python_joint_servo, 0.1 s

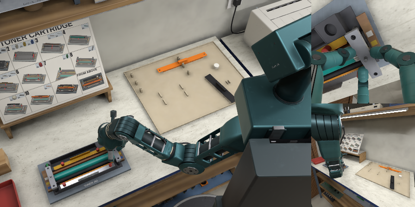R joints -79 22 106 -15 -89 -164, 201 443 69, 3 1 -100, -54 -84 -3, 28, tips 0 -22 151, 18 11 152, -22 13 150. Torso joints 611. Base. Camera -452 328 1252, 59 -4 -80, -3 -100 3
arm.servo_j([-1.375, 0.387, 1.855, -0.261, -1.556, -2.861])
arm.gripper.move(0.028)
arm.move_thumb(0.000, -0.022, 0.151)
arm.move_index(0.018, 0.011, 0.152)
arm.move_middle(-0.022, 0.013, 0.150)
torso.move(0.611)
base.move(0.000, 0.000, 0.000)

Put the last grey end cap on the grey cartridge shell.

arm.servo_j([-1.375, 0.382, 1.851, -0.260, -1.546, -2.858])
arm.gripper.move(0.013)
arm.move_thumb(0.000, -0.020, 0.151)
arm.move_index(0.009, 0.006, 0.148)
